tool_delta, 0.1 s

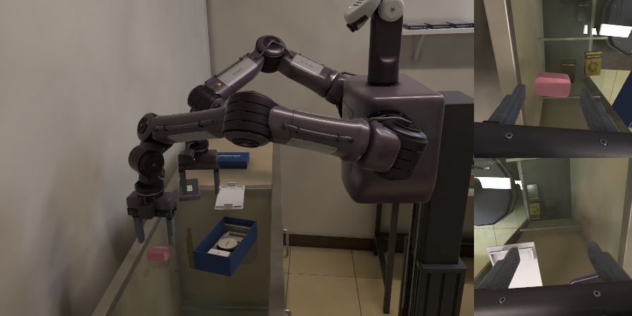R -136 531 1178, 0 100 -1, -100 0 9, 88. L -231 550 936, 0 100 0, 98 0 -20, 70. Base. Camera 605, -2 35 94, 100 5 0

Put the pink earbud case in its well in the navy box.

R452521504500499492500 L500500500500500500500 B500500500
